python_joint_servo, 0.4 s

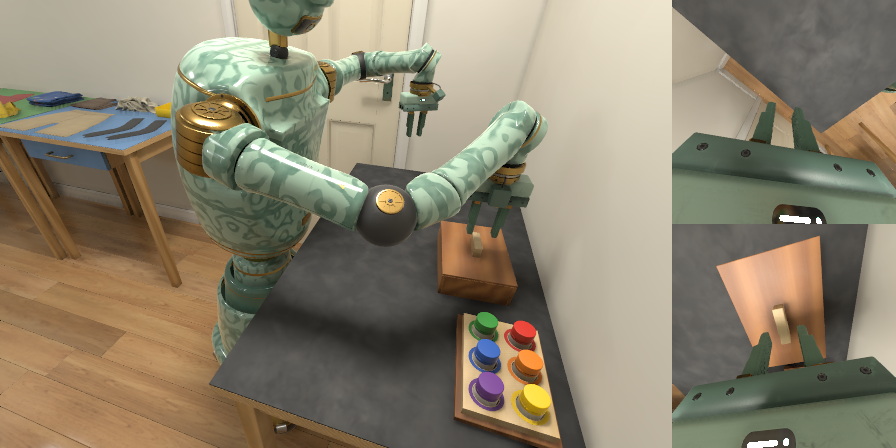R joints 87 9 -61 73 122 -142 17, 579 -52 911, -1 -1 -100, 100 8 -1, 37. L joints 96 88 -72 127 140 -123 23, 375 396 949, -1 0 -100, -86 -51 1, 24. Torso joints 228. Base. Camera 464 -676 1298, -26 79 -56, 95 32 1
right.servo_j([1.526, 0.154, -1.068, 1.274, 2.136, -2.486, 0.304])
right.gripper.move(0.037)
left.servo_j([1.680, 1.541, -1.260, 2.221, 2.436, -2.153, 0.400])
left.gripper.move(0.024)
torso.move(0.228)
base.move(0.000, 0.000, 0.000)

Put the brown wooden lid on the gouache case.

right.servo_j([1.463, 0.158, -1.049, 1.314, 2.040, -2.441, 0.282])
